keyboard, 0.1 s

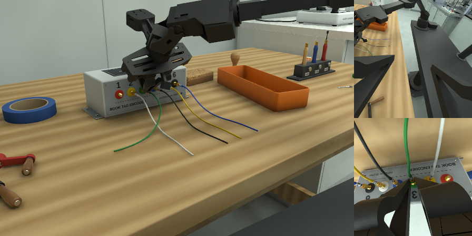R -71 203 692, -36 74 57, -77 11 -62, 8. L -151 -12 276, 83 50 26, 28 3 -96, 66. Camera 264, 0 37 93, 100 1 0

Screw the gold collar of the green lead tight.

R> d1 w1 k7 j5 x8
